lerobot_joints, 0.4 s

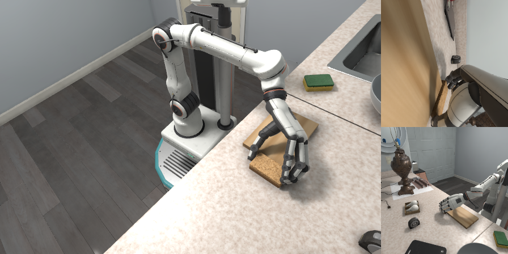R joints -90 -8 103 -70 62 -6, 243 521 29, 73 -5 -68, 9 100 2, 99, tips 21 7 177, 30 128 178, 5 127 178, -17 124 173, -39 125 156. Torso joints 184. Camera 625 625 671, -44 -47 -76, -63 77 -12
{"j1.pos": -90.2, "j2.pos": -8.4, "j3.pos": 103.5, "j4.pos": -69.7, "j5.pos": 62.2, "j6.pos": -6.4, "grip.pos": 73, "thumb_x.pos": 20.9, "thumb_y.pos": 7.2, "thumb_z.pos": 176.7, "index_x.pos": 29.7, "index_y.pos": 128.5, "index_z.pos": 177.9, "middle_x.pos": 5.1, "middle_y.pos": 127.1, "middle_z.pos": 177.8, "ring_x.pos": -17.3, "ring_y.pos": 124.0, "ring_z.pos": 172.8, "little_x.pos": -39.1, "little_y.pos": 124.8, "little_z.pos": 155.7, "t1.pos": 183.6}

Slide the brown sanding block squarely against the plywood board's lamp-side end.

{"j1.pos": -90.7, "j2.pos": -15.6, "j3.pos": 110.1, "j4.pos": -69.5, "j5.pos": 63.4, "j6.pos": -7.3, "grip.pos": 62, "thumb_x.pos": 23.8, "thumb_y.pos": 18.3, "thumb_z.pos": 177.7, "index_x.pos": 28.7, "index_y.pos": 119.5, "index_z.pos": 178.8, "middle_x.pos": 5.5, "middle_y.pos": 125.2, "middle_z.pos": 177.9, "ring_x.pos": -17.4, "ring_y.pos": 123.8, "ring_z.pos": 172.8, "little_x.pos": -39.5, "little_y.pos": 126.3, "little_z.pos": 155.4, "t1.pos": 183.5}
